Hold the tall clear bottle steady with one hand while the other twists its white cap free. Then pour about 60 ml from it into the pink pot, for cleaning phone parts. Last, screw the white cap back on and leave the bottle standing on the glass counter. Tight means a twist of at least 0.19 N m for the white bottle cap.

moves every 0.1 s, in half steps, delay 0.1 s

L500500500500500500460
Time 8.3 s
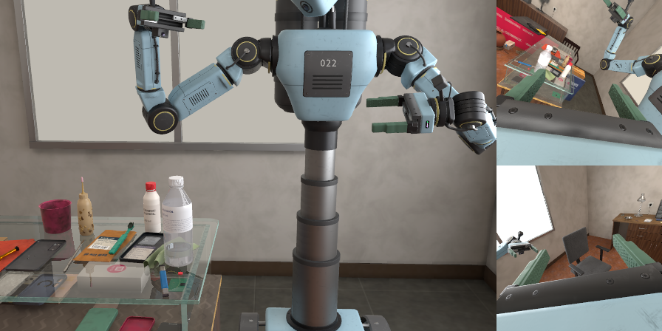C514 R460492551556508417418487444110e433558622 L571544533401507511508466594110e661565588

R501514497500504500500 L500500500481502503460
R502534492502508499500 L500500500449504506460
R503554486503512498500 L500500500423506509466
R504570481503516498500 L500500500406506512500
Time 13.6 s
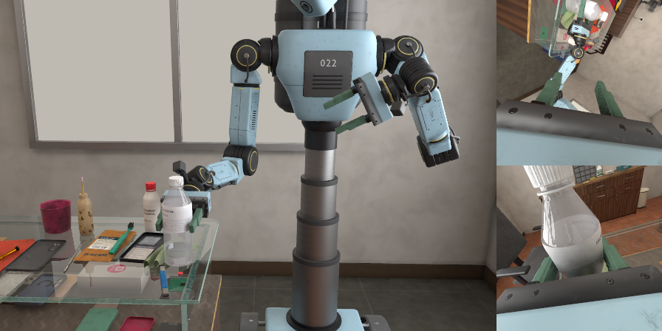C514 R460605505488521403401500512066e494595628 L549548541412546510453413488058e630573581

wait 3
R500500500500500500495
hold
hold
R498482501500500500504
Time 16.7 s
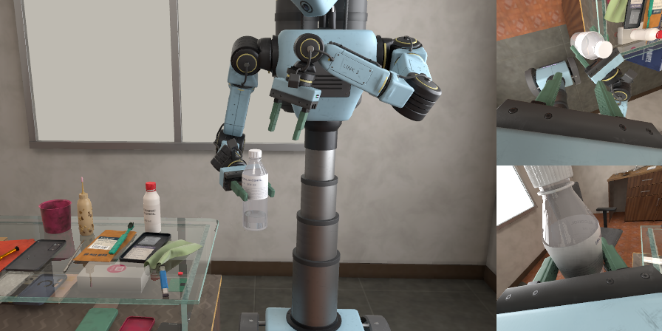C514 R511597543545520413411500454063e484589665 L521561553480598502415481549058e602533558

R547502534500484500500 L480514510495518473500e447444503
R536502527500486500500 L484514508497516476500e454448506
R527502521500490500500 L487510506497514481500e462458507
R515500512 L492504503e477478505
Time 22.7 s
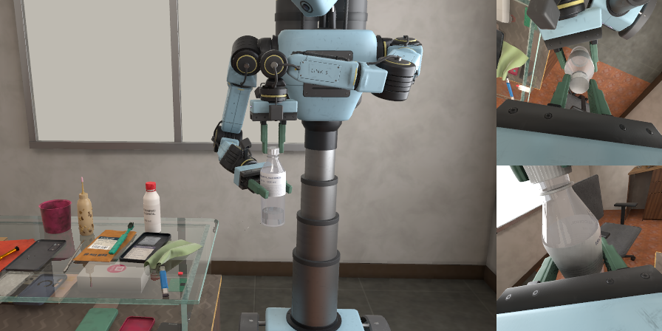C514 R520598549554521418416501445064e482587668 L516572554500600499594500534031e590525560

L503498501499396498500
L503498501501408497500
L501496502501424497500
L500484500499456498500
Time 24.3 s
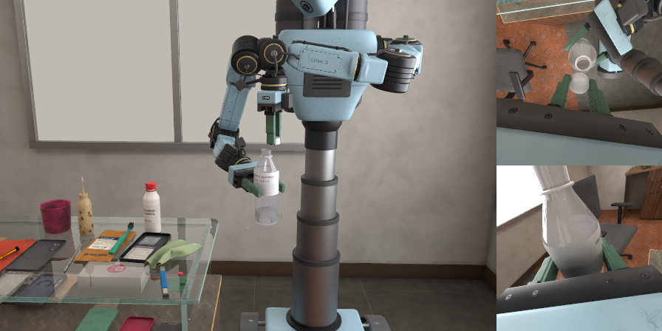C514 R511598554550520416414501449063e476582676 L516565554501600500536500593031e589521559

R398500545502514499500e471452556
R396500542502516496500
R394502539504516495500
R392502535504516495500
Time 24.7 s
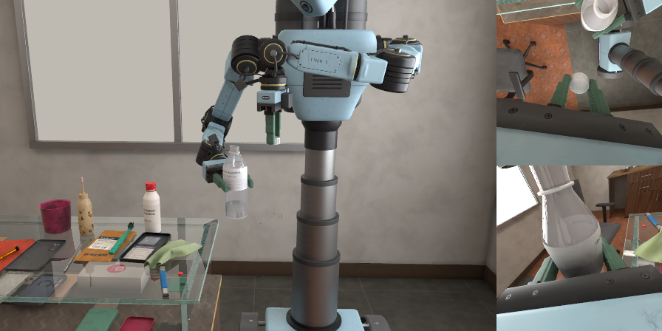C514 R489598564541521411409504459063e472573687 L516565554501600500536500593031e589521559

R392502531505516492500
R389502527508518490500
R388502521510518489500
R388502517510516486500
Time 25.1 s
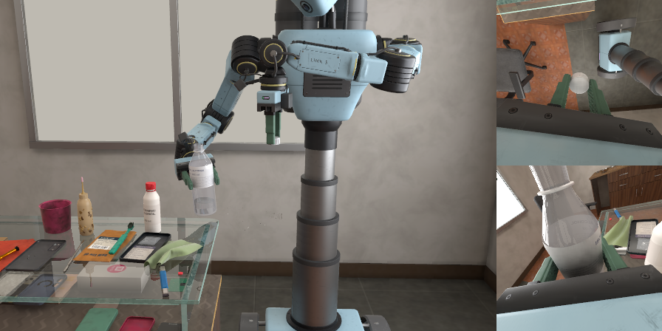C514 R468598570533523408406510469063e472570690 L516565554501600500536500593031e589521559

R389504511511514484500
R388504507514516481500
R389504504518516479500
R391506500521514477500
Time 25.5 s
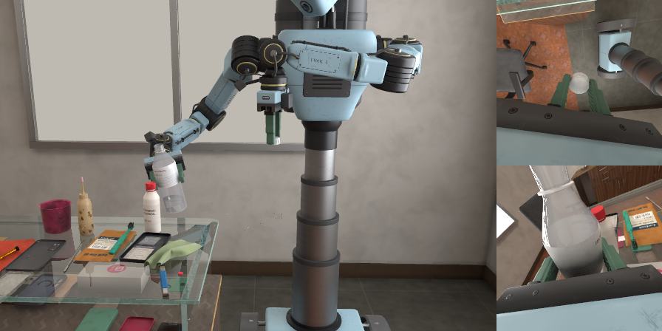C514 R440599573524529407405526483063e460565687 L516565554501600500536500593031e589521559

R401506497523514473500
R413504493523512473500
R424504492523510473500
R435504491525508472500
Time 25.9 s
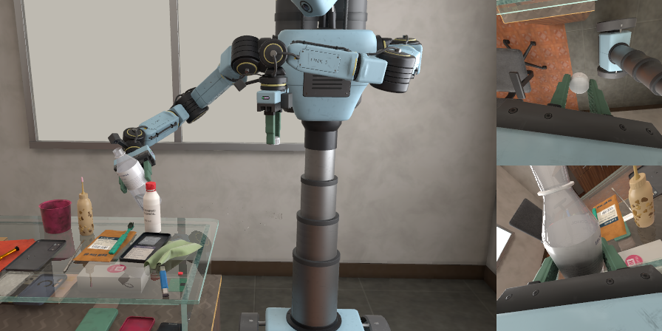C514 R421600572522539411410544497063e448559682 L516565554501600500536500593031e589521559

R445506492524506471500
R454506494524504471500
R461504494524504471500
R468502494524504471500
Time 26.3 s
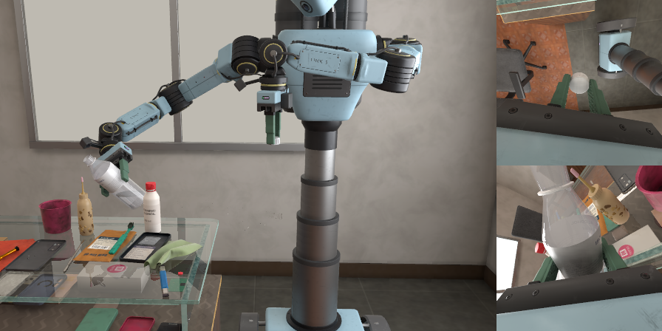C514 R407601570529550419424564512063e433548670 L516565554501600500536500593031e589521559

R473504495523502469500
R479504497523500469500
R483502496523500469500
R487502499521500470500
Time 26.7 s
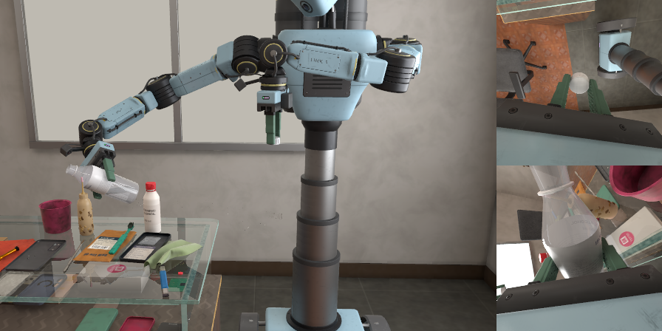C514 R402602570541556428441577526063e426543659 L516565554501600500536500593031e589521559

R491502501521500473500
R496502500518500477500
R497500499510500486500
hold
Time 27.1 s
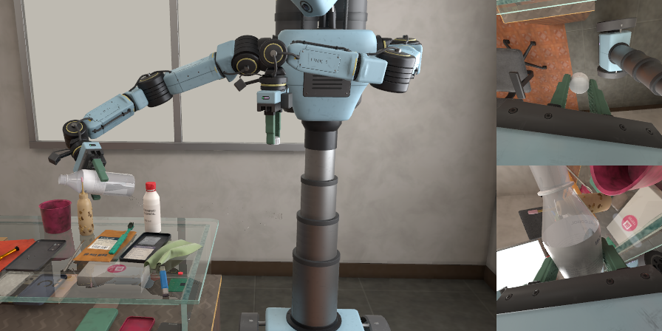C514 R400602570551557435457582537063e424541650 L516565554501600500536500593031e589521559

hold
hold
R499500503503500493500
R499500503508500486500
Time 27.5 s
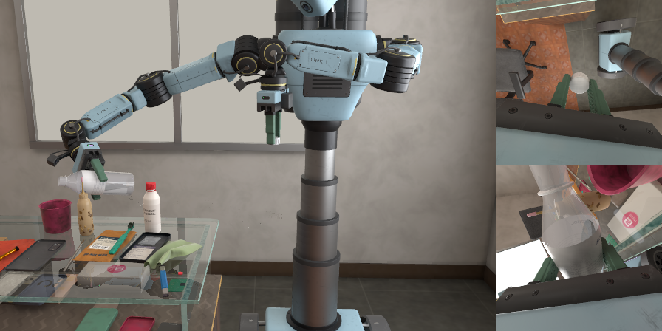C514 R400602570552556436458582538063e424542649 L516565554501600500536500593031e589521559

R499500503513500480500
R499500503516500476500
R499498503516500476500
R501498502515500479500
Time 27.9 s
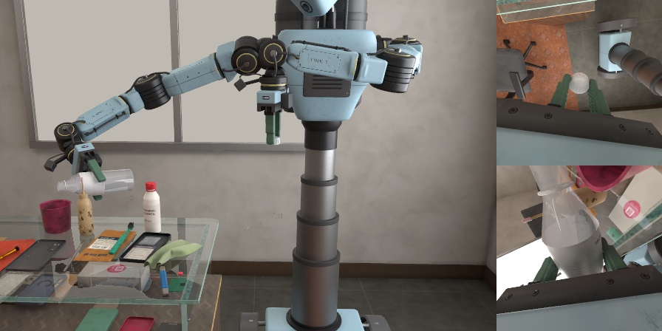C514 R400602570561553441471584546063e424544640 L516565554501600500536500593031e589521559

R503500501512500481500
R503500501511500484500
R503500501509500487500
R502498499506500491500
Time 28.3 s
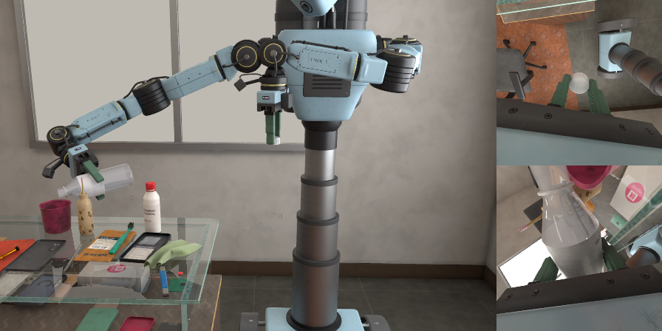C514 R400602571567550445483582554063e425546630 L516565554501600500536500593031e589521559

hold
hold
hold
hold
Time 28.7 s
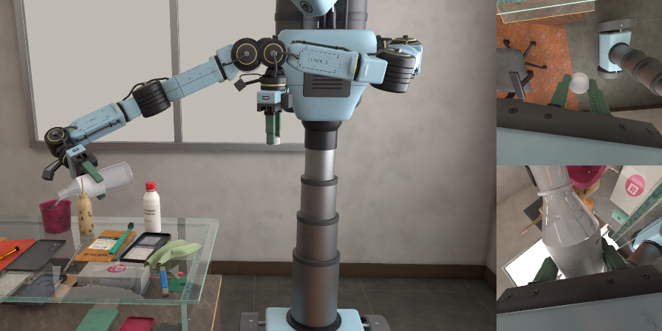C514 R400602571569549446485582556063e426547628 L516565554501600500536500593031e589521559

hold
hold
hold
hold
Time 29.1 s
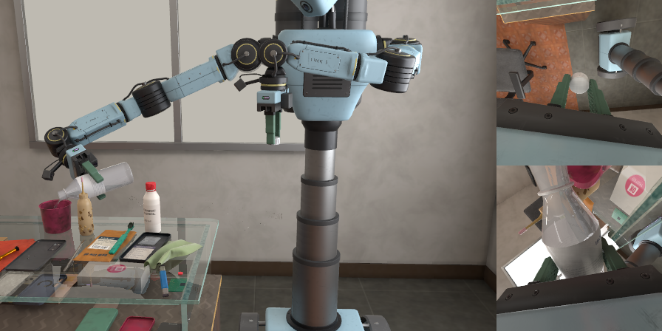C514 R400602571569549446485582556063e426547628 L516565554501600500536500593031e589521559

hold
hold
hold
hold
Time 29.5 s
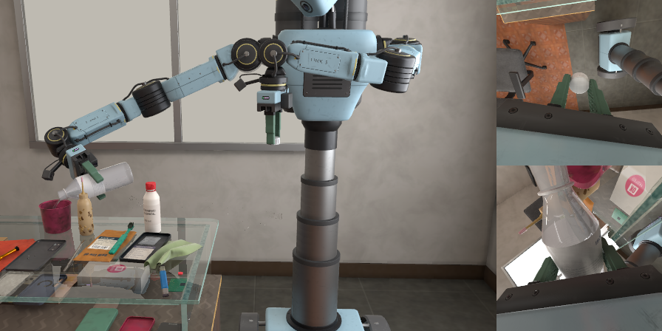C514 R400602571569549446485582556063e426547628 L516565554501600500536500593031e589521559

hold
hold
hold
hold
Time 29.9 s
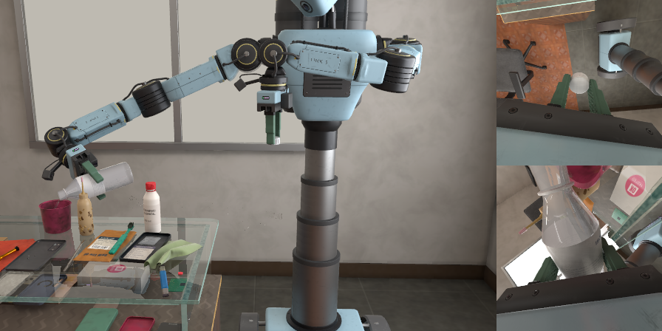C514 R400602571569549446485582556063e426547628 L516565554501600500536500593031e589521559

hold
hold
hold
R498500501494500509500
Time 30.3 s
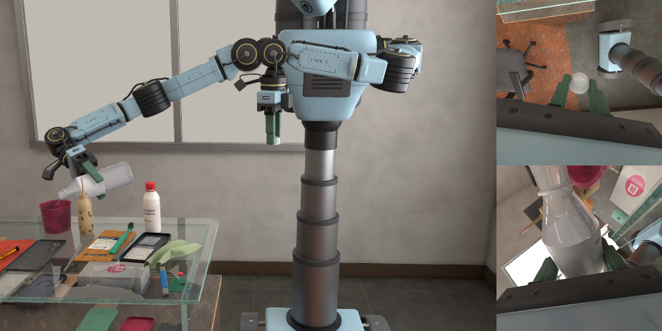C514 R400602571569549446485582556063e426547628 L516565554501600500536500593031e589521559

R496500500487500520500
R496500500484502527500
R497500499480502529500
R499500498480500532500
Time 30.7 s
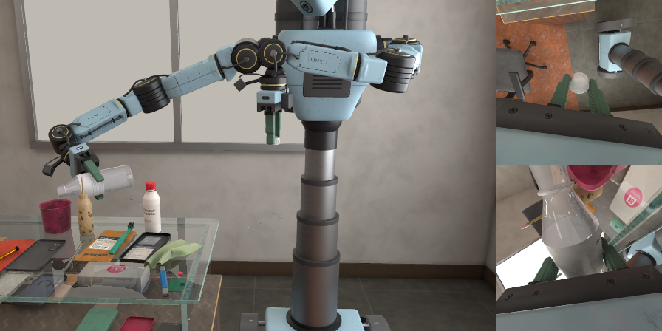C514 R400602571561554441473583548063e423542642 L516565554501600500536500593031e589521559

R502500499480500532500 L500500500
R504500502480500532500
R507498503480500532500
R508496502478500533500
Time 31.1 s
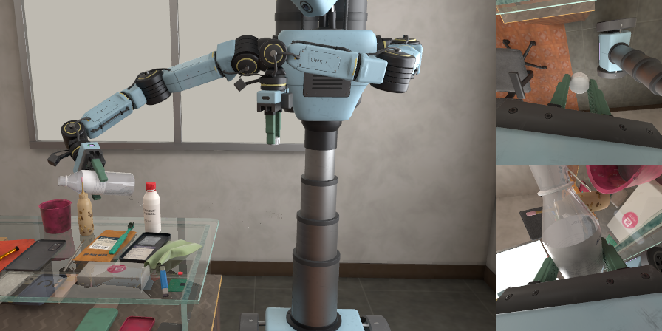C514 R400602570549557434455582536063e423539652 L516565554501600500536500593031e589521559

R511498502477500531500
R517498504477500531500
R522496505477500531500
R528494506478498528500
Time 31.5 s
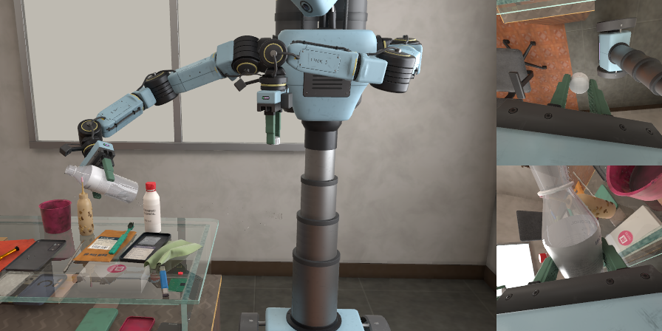C514 R403602570534554423433571521063e430543668 L516565554501600500536500593031e589521559

R534494505478496528500
R541496505476496529500
R548496508476496529500
R557494509476494529500
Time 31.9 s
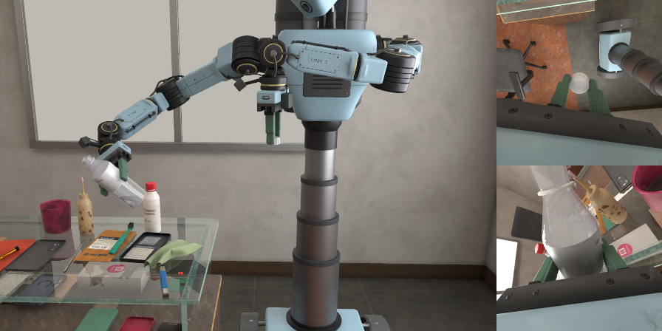C514 R411601572524546415418556507063e439551678 L516565554501600500536500593031e589521559

R565494506476492529500
R579494505477490527500
R589496505477488527500
R602496504478486526500
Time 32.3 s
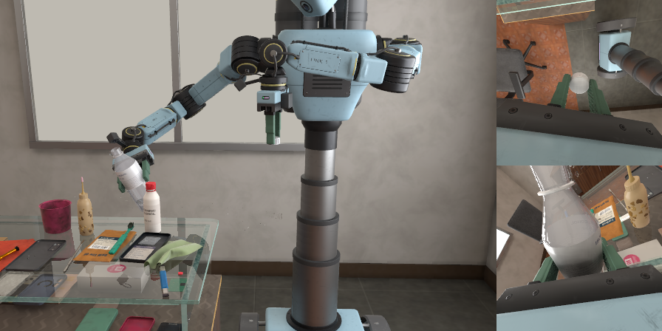C514 R427599573521535409407537493063e453560686 L516565554501600500536500593031e589521559

R609494500479484523500
R613494495482484521500
R612496490486484519500
R612498486488484515500
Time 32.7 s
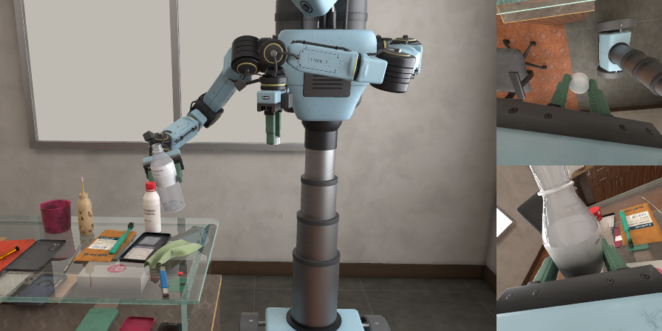C514 R451598573526526407404518478063e466566691 L516565554501600500536500593031e589521559

R612498483490484511500
R611498477492484510500
R609498474494484509500
R607498468494484506500
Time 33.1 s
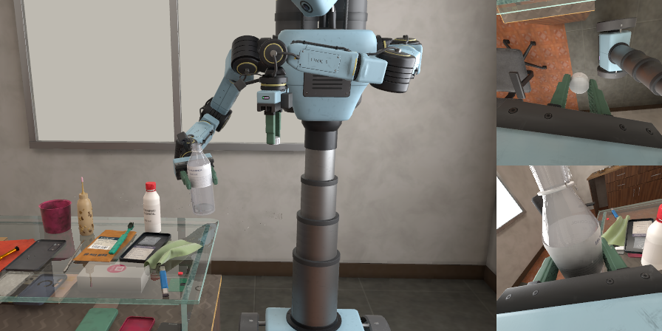C514 R473598569534522408406508467063e470569690 L516565554501600500536500593031e589521559

R607498463496482505500
R605498460496482505500
R604500458498484504500
R599500454499486503500
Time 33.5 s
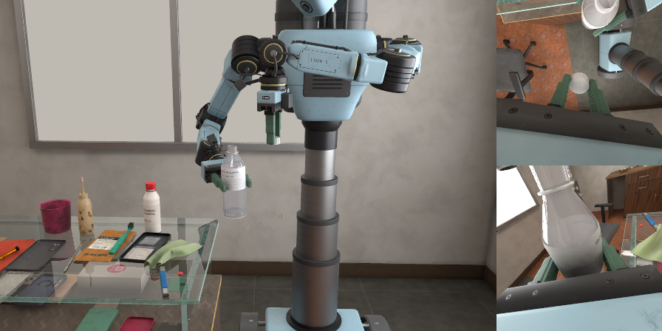C514 R499598560545520413411502454063e465575679 L516565554501600500536500593031e589521559

R593500453499486503500
R576500459500488500500
R556500469502490499500
R530500484
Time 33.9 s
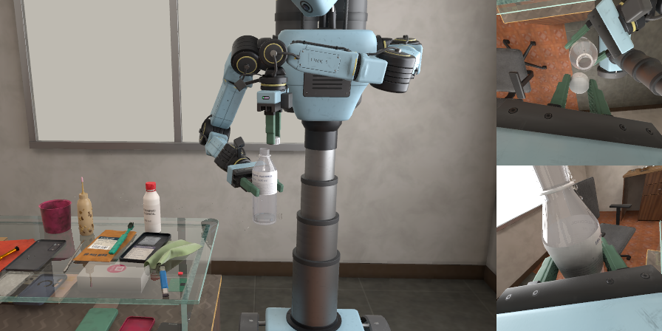C514 R518598551553520417416501446063e473585668 L516565554501600500536500593031e589521559

hold
R500500500
hold
hold
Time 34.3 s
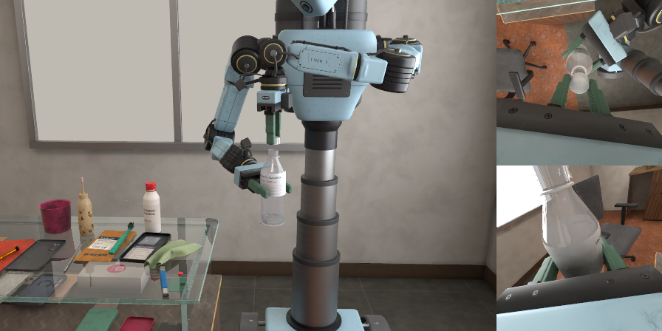C514 R520598550554520418417501445063e475586667 L516565554501600500536500593031e589521559

hold
L500516500
L500532500
L500534500
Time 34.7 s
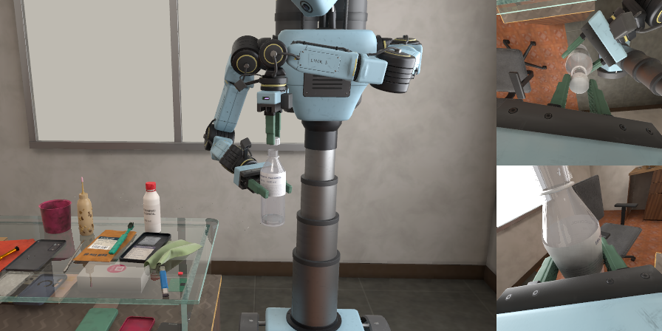C514 R520598550554520418417501445063e475586667 L516567554501600500536500593031e590523560

L500528500500506500500
L500516500500530500500
L501506502500558500500
L501502502502582499500
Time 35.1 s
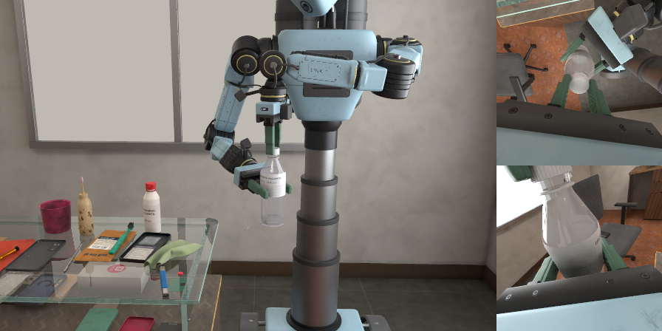C514 R520598550554520418417501445063e475586667 L516572554501600499550500587031e590525560

L501504502502596499500
L501504502502600499500
L501504502502602499500e499490498
L503504501503602498500
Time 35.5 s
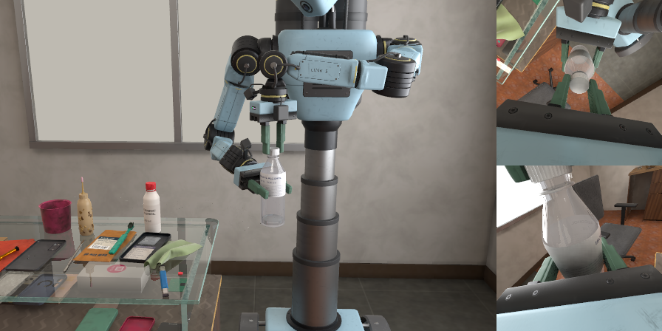C514 R520598550554520418416501445063e475586667 L516572554500600499594500534031e590523559

L503502501502602496500
L503504501501604497500
L501504502501602497500
L503504501502602496500e500490500
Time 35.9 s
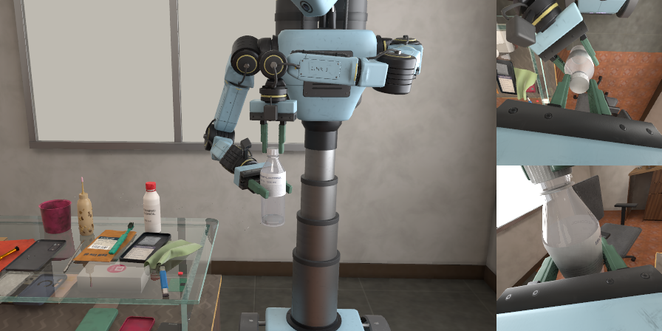C514 R520598549554520418416501445063e475586667 L516572554500600499591499459031e590522559

L503504501502602496500
L503504501501604497500
L503504501501604497500
L503504501501602497500
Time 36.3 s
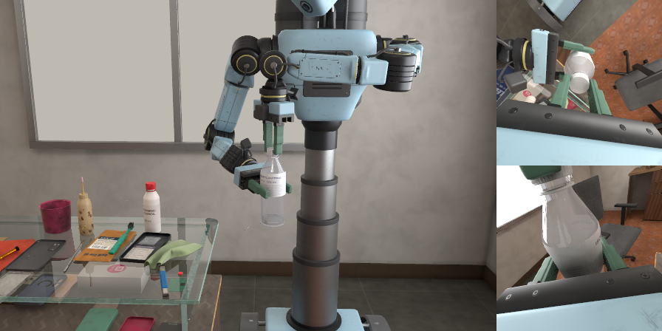C514 R520598549554520418416501445063e475586667 L516572554500600499537499407031e590521559

L502504499501602497500e500492500
L502504499501602497500
R498498501500500500500 L502502499501602497500
L503502501501602497500
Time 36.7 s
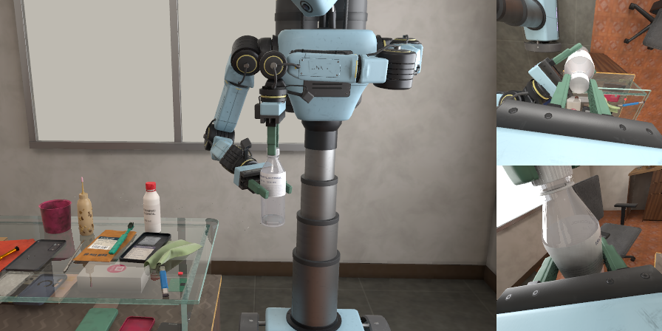C514 R520598549554520418416501445063e475586667 L516572554501600499463500407031e590520559

L503502501502604499500e502492499
R500500500 L502504499502602499500
L502502499500602500500
L502502499500600500500
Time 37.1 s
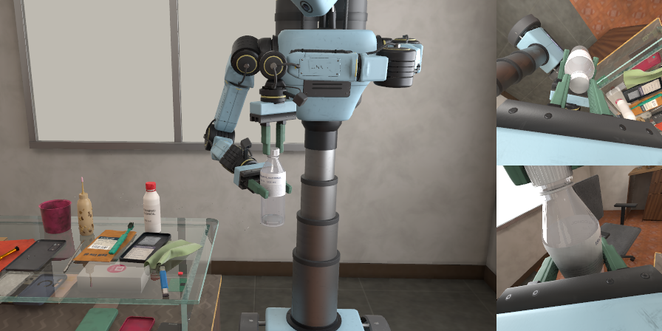C514 R520598549554520418416500445063e475586667 L516572554501600500409500460031e590519559

L502502499502602499500
L502502499502602499500e500494500
L500500500500602500500
L501500502502602499500
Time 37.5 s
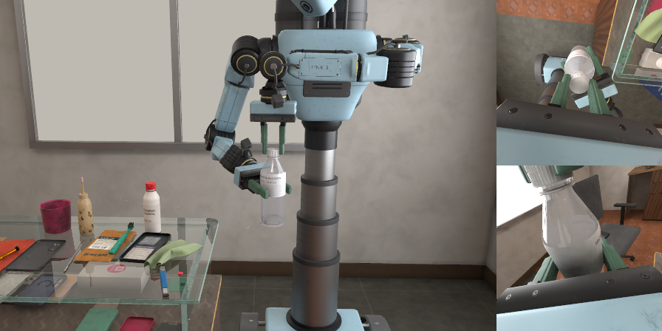C514 R520598549553520418416500446063e475586667 L516572554500600499406501534031e591518559

L501502502502600499500
L502502499499592498500
R501498502500496500504 L504500500499576498500
L503500498501546497500
